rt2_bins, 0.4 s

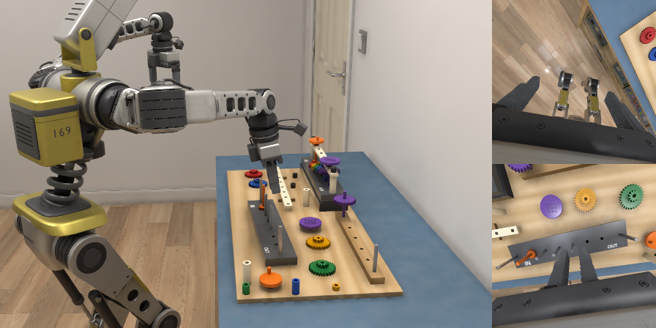R 256 -485 151, 14 -11 -98, -61 -79 0, 18. L 387 116 290, 0 0 -100, 0 -100 0, 110. Base. Camera -598 -1260 610, 66 67 -33, 71 -70 -1

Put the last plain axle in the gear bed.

0 130 64 147 125 123 128 214 128 128 128 128 128 128 0 128 128 128
